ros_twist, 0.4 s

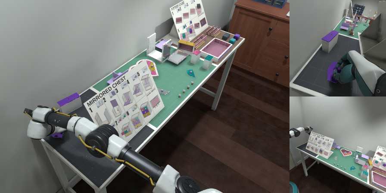R 434 -773 37, 19 -38 -91, -90 -45 0, 5, tips 15 32 123, 16 61 125, 6 44 73, -10 40 65, -21 39 59. Base. Camera 316 67 997, -28 -66 -70, -93 37 3

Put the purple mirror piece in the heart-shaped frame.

twist: {linear: {x: 0.000, y: 0.000, z: -0.036}, angular: {x: 0.00, y: 0.00, z: 0.00}}
gripper: {position: 0.010}
thumb: {thumb_x: -0.002, thumb_y: -0.011, thumb_z: 0.003}
index: {index_x: -0.002, index_y: 0.011, index_z: 0.003}
middle: {middle_x: 0.000, middle_y: 0.000, middle_z: 0.000}
ring: {ring_x: 0.000, ring_y: -0.002, ring_z: 0.002}
little: {little_x: 0.000, little_y: 0.000, little_z: 0.003}
cmd_vel: {linear: {x: 0.000, y: 0.000}, angular: {z: 0.000}}
